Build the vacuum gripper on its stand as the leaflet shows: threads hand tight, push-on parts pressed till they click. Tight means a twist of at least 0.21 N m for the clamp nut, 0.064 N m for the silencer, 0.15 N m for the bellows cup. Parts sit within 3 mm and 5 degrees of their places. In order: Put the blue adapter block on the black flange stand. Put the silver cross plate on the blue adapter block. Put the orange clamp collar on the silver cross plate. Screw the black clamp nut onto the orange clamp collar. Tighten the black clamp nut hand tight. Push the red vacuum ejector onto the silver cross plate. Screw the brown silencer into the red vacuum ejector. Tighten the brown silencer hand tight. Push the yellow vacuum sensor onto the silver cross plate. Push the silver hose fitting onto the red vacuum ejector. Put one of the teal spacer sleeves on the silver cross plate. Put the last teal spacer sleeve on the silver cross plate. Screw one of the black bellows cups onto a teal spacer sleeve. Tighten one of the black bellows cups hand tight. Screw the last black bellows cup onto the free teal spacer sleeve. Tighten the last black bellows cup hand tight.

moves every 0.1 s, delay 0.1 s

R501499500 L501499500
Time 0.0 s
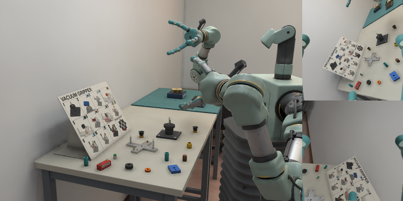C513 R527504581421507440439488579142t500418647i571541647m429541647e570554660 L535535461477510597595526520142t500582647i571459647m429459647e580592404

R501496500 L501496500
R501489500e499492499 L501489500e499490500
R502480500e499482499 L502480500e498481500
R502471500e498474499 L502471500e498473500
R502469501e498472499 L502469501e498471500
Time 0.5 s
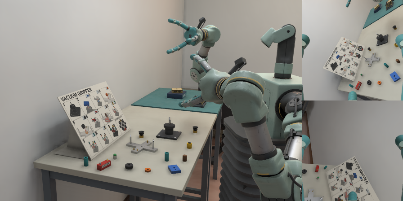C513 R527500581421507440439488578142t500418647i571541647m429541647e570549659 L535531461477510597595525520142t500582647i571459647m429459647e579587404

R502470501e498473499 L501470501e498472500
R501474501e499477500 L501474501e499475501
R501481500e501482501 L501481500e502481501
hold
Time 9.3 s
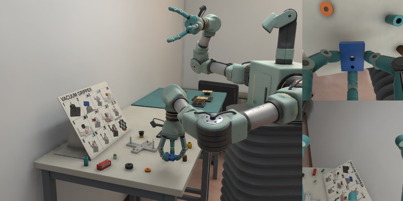C513 R527489582421507440439488579142t500418647i571541647m429541647e571540660 L519612507500600500496500600035t500528646i525485646m484491645e544564442

L487472500500447500500e494482507
L487476500500453500500e495482506
L490481500500463500500e496488506
L494487499500475500500e497492505
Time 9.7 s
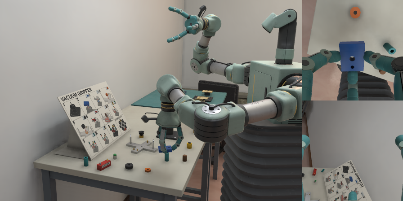C513 R527489582421507440439488579142t500418647i571541647m429541647e571540660 L514602507500600500436500577035t500528646i525485646m483490645e541556444

L497493499t500494498i494506498m504502499e498496504
Lt500496499i495505499m502501500
L501497499
Li495505498m503502499
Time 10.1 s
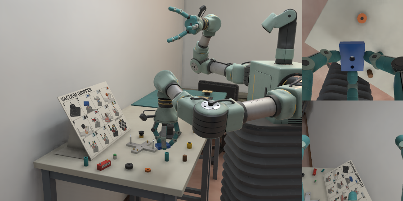C513 R527489582421507440439488579142t500418647i571541647m429541647e571539660 L513600507500600500424500565035t500528646i525485646m483490646e541555445

hold
hold
L501499499 B499500494
B498499483
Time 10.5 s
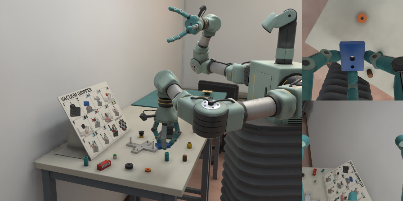C513 R527489582421507440439488579142t500418647i571541647m429541647e571540660 L513600508500600500424500565036t500528646i525485646m483490646e541555445

B498499470
B497498458
B495498447
B494497437
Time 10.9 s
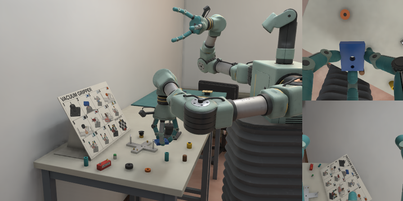C513 R535489594414507449449488585142t500418647i571541647m429541647e588540667 L512600522500600500432500574036t500528646i525485646m483490646e533555457

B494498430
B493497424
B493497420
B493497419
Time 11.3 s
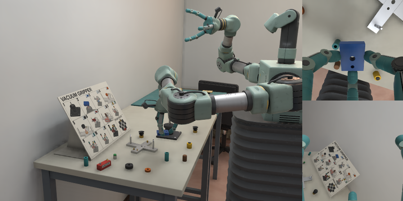C513 R551489613406507466465488593142t500418647i571541647m429541647e611539674 L515600546500600500447500585036t500528646i525485646m483490646e525555474

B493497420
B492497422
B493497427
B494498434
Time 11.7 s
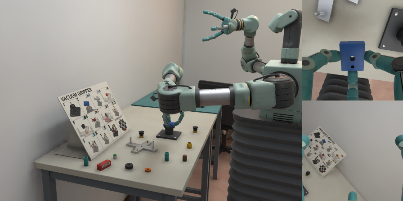C513 R577489633401507491490488599142t500418647i571541647m429541647e656539676 L526600577500600500470500595036t500528646i525485646m483490646e517555509

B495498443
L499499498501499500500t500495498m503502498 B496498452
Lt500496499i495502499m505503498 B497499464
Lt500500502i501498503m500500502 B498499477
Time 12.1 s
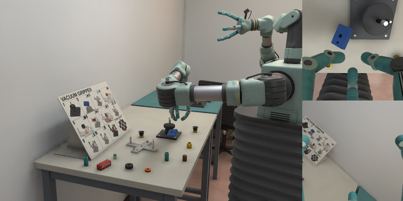C513 R594489640400507505504488599142t500418647i571541647m429541647e678539672 L536600593500600500483500599025t500523645i520490644m487493644e517555526

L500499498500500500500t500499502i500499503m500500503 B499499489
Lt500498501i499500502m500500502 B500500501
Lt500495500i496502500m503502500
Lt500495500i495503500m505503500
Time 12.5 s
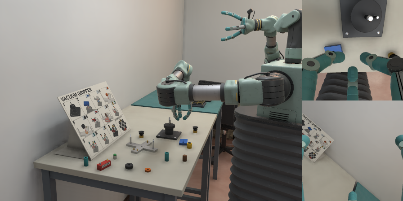C513 R596489641400507506505488599142t500418647i571541647m429541647e680539672 L537600594500600500485500599022t500521646i519489647m488493646e517555528

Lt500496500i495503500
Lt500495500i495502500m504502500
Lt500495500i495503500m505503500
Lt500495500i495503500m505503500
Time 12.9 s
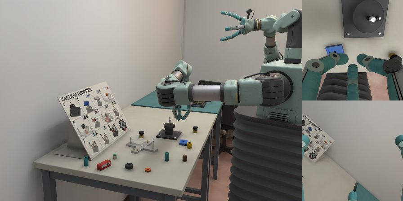C513 R596489641400507506505488599142t500418647i571541647m429541647e680540672 L537600594500600500485500599012t500516646i514492647m492495647e517555528

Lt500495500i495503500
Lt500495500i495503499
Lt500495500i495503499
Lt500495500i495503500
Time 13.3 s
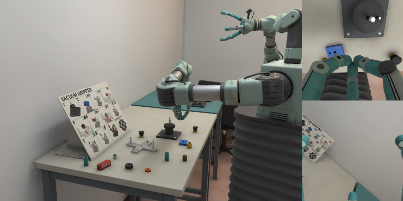C513 R595489641400507506505488599142t500418647i571541647m429541647e680540672 L537600594500600500485500599001t500510647i509495647m495497647e517555528

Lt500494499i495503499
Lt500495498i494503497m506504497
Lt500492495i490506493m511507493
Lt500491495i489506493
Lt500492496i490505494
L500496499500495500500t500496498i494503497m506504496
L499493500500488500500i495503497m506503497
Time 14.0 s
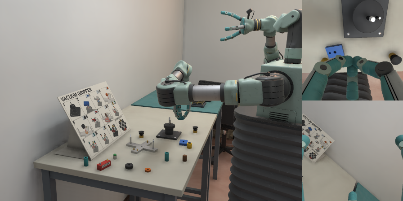C513 R596489641400507506505488599142t500418647i571541647m429541647e680540672 L537600594500600500485500599000t500507647i507497647m495497647e517555528

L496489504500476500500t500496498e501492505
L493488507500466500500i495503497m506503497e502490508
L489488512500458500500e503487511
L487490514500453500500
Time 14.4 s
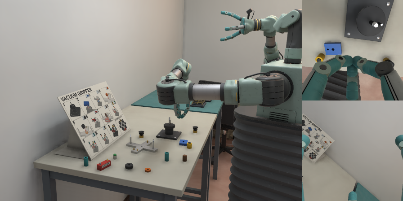C513 R596489641400507506505488599142t500418647i571541647m429541647e680540672 L536597595500600500464500593000t500508647i507496647m495496648e517553529

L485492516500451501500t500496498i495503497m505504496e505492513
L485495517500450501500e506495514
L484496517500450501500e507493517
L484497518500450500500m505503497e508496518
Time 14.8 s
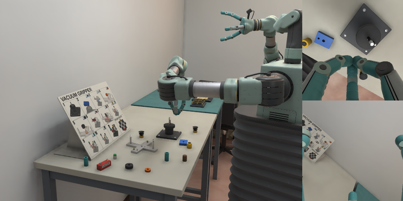C513 R596489641400507506505488599142t500418647i571541647m429541647e680540672 L531595601500600500421500561000t500508647i507497647m495496647e519550533

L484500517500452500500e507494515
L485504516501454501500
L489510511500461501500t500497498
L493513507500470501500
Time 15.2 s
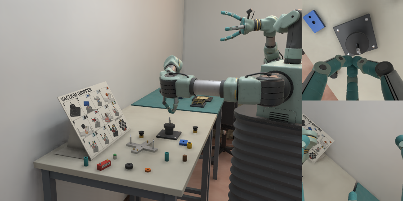C513 R596490641400507506505488599142t500418647i571541647m429541647e680540672 L526595607500600499401500510000t500508647i507497647m495496647e521548537

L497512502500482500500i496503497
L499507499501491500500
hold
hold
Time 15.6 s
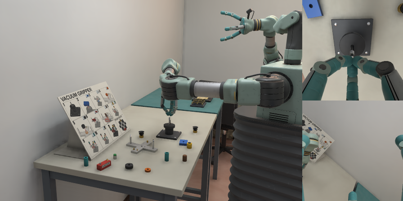C513 R595489641400507506505488599142t500418647i571541647m429541647e679540672 L524599609500600499401500483000t500508647i507497647m495496647e522552539

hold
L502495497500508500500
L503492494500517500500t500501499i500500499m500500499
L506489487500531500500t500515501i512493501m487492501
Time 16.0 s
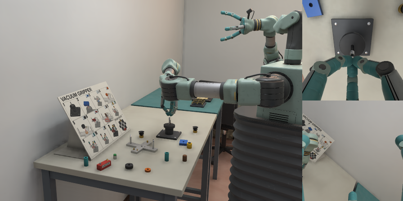C513 R596489641400507506505488599142t500418647i571541647m429541647e679540672 L524599609500600500401500486000t500508647i508497647m495496647e522551539

L508490480500541500500t500524500i523487500m475485500
L511493474500549500500t500525500i524486500m475485500
L513496471500552500500t500517499i516490500m483490499
L513497470500553500500
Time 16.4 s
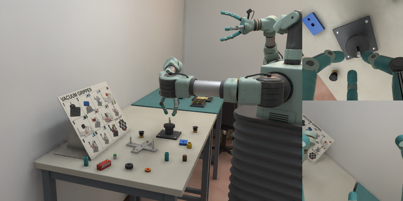C513 R596489641400507506505488599142t500418647i571541647m429541647e679540672 L526596604500600500403500524043t500530647i525486647m475485647e519548534

L514498470500554499500t500503500m497499500
L513499470500554499500m499500500e492493477
L514500470500554499500t500499500i499500500m500501500e493494478
L513502471500554500500i499500500e494495479
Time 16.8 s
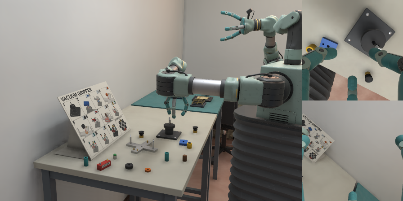C513 R596489641400507506505488599142t500418647i571541647m429541647e679540672 L531596593500600500441500580060t500538647i533482647m468481647e515544524

L513504471500554500500e494496478
L512508472500554500500
L512511474500554499500
L511516476500554499500
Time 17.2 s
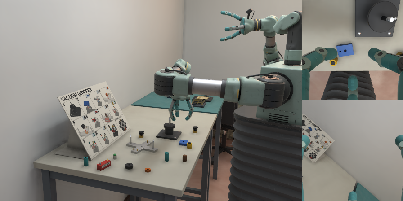C513 R595489641400507506505488599142t500418647i571541647m429541647e679540672 L534597585499600500490500600058t500537646i532482647m468481647e514543518

L509520479500554500500
L508524483500554500500
L506526486500553500500
L505528490500552500500
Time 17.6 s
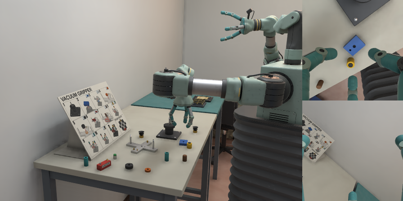C513 R596489641400507506505488599142t500418647i571541647m429541647e679540672 L538604579500600500550500587058t500537646i532482647m468481647e513543513

L503528493500549500500
L502527495500541500500
L501523497500531500500
L501515498500518500500
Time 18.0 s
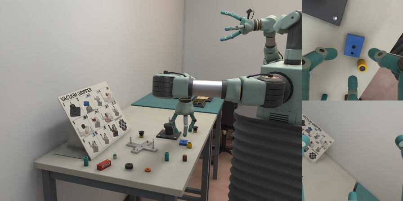C513 R595489641400507506505488599142t500418647i571541647m429541647e679540672 L539614576500600500591500542058t500537646i532482647m468481647e512545512

L500507499
hold
hold
hold
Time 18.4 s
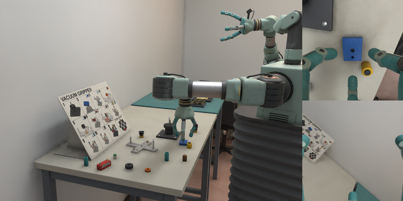C513 R595489641400507506505488599142t500418647i571541647m429541647e679540672 L539618576500600500595500532058t500537646i532482647m468481647e512546512

L500506499
L500513499
L500520499
L500521499
L500518499
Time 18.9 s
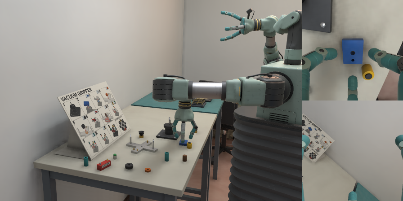C513 R596489641400507506505488599142t500418647i571541647m429541647e679540672 L539621576500600500595500532058t500537646i532482647m468481647e512548512

L500513499
hold
L501502499
L501502498500500499500i501500500
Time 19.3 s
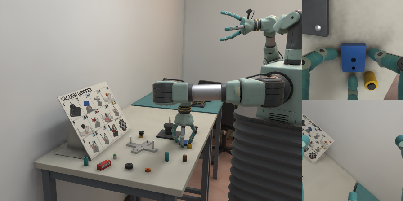C513 R596489641400507506505488599142t500418647i571541647m429541647e679540672 L538626576500600500595500532058t500537646i531482647m468482647e513551513

hold
Li501500500
hold
Lt500495500i496502500m504502500
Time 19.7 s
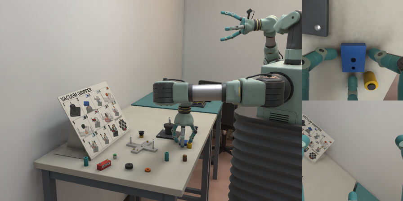C513 R596489641400507506505488599142t500418647i571541647m429541647e679540672 L538626576500600500595500532058t500537646i532482646m468481646e513552513

hold
Lt500495500
Lt500495500i497502500m504502500
Li497502500m504502500
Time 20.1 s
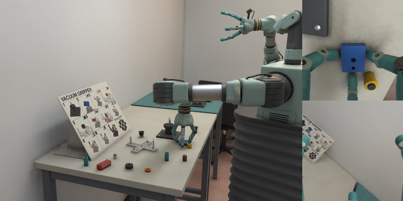C513 R596489641400507506505488599142t500418647i571541647m429541647e679540672 L538626576500600500595500532051t500532646i529483646m470482646e513552513

Lt500495500i497502500m504502500
Lt500495500i497502500m503502500
Lt500495500i497502500m503502500
Lt500501500i501500501m503502501
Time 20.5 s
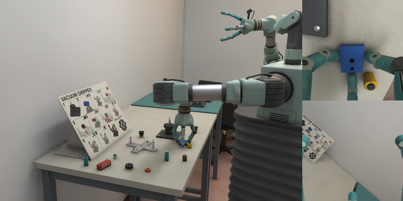C513 R596489641400507506505488599142t500418647i571541647m429541647e679540672 L539626576501600500595499532043t500528647i527484646m474485646e513552512

Lm503502501
Lm504502500
Lm504503500
Lm505503500
Li501499500m504502500
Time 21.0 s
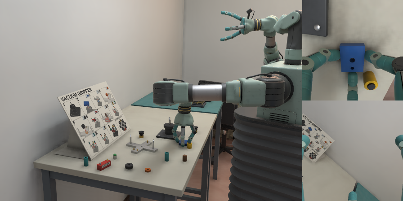C513 R596489641400507506505488599142t500418647i571541647m429541647e679540672 L539626576500600500595500532042t500530647i527485646m478487646e513552512

Lm504502500
Lt500498499i498501499m502501499
Lt500494498i493503498m506503497
Lt500491497i489506497m509505496
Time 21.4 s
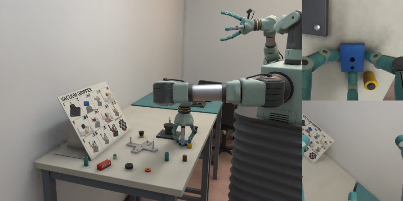C513 R596489641400507506505488599142t500418647i571541647m429541647e679540672 L539626576500600500595500532040t500530647i527485646m481489646e513552512

hold
L501501498
L501498498500498500500
L501492498500494500500i492506497m506504497
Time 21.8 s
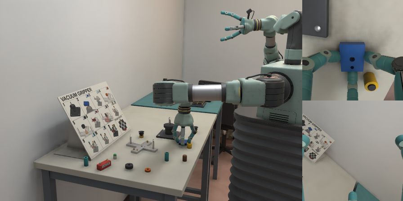C513 R596489641400507506505488599142t500418647i571541647m429541647e679540672 L538626576500600500595500532035t500528646i525485646m483490645e513552512

L499484499500486500500
L494474503500475500500
L487468506500464500500e500492501
L480464510500454500500e500491502
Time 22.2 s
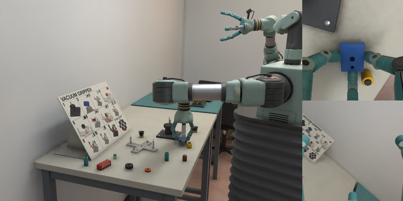C513 R595489641400507506505488599142t500418647i571541647m429541647e679540672 L538621577500600500587500549035t500528646i525485646m483490645e512550512

L476464513500449500500e501491506
L473464515500447500500e501490509
L474463517500447500500
L476463519500447500500i492507497m506503498
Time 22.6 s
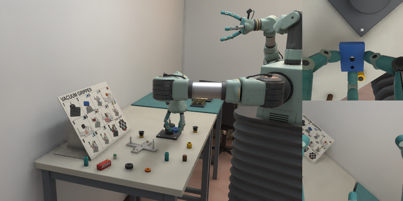C513 R595489641400507506505488599142t500418647i571541647m429541647e679540672 L528608582500600500540500592035t500528646i525485646m483490645e513546514

L480462521500447500500
L484462523500446500500
L489462526500446501500
L494462528500446501500
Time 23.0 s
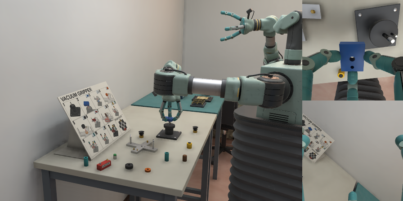C513 R595489641400507506505488599142t500418647i571541647m429541647e679540672 L523598589501600500488500599035t500528646i525485646m483490645e514543518

L499463530500447501500
L503464531500447500500
L505469531500449500500
L506477530500453500500e516495537
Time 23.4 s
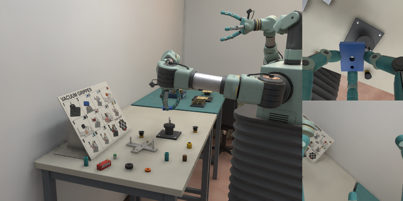C513 R595489641400507506505488599142t500418647i571541647m429541647e679540672 L522586599500600500433500574035t500528646i525485646m483490645e517537528

L505493525500456501500i492508497m505503498
L504510519500458500500
L502526511500457500500
L502536504500455500500
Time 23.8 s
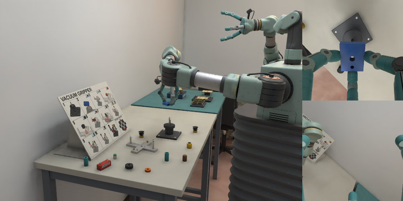C513 R596489641400507506505488599142t500418647i571541647m429541647e679540672 L524585608500600500405500532035t500528646i526486646m483490645e522537538

L501538500500458501500
L501535498500467501500
L501525498501479501500
L501514499501489500500
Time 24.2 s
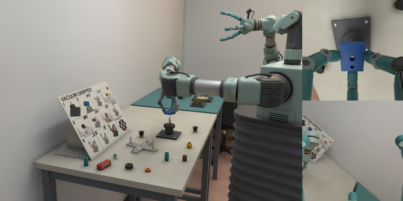C513 R595489641400507506505488599142t500418647i571541647m429541647e679540672 L524597609500600499401500488035t500528646i526486646m483490645e522548539

hold
hold
L500499498
hold
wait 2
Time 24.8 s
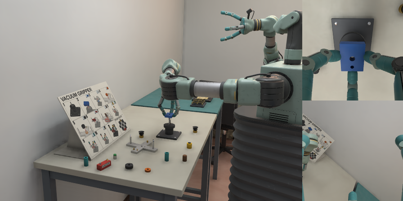C513 R596489641400507506505488599142t500418647i571541647m429541647e679540672 L524599609500600500402500482035t500528646i526486646m483490645e522551539

L501499499
L501500500499500500500
L501501501
L501501501
L501502500
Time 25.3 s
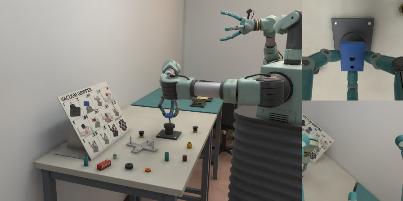C513 R596489641400507506505488599142t500418647i571541647m429541647e679540672 L524600609500600499402500482035t500528646i526486646m483490645e522551540

L500502499499499500500
L500503498i492508496m504503498
L500502498
hold
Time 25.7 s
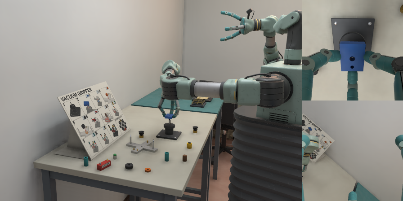C513 R596489641400507506505488599142t500418647i571541647m429541647e679540672 L524601610500600498402500481035t500528646i526486646m483490645e523552540

L501500499
hold
hold
hold
L500504498
